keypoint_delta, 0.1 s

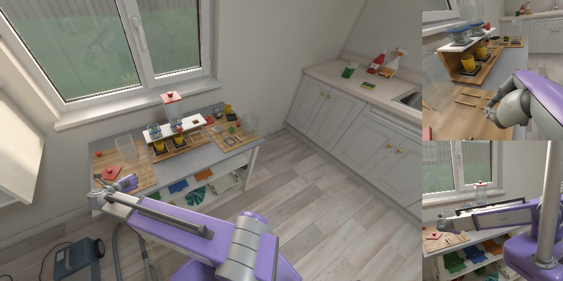R -428 772 495, -36 71 60, 87 2 50, 0, tips 16 42 122, 17 56 121, 6 36 84, -9 31 78, -18 32 70. Base. Camera 874, 0 71 71, 100 0 0

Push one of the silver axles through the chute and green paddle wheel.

R499503499496500498504500502t499496500i500502501m500501503r500500500l500500501 B500500500
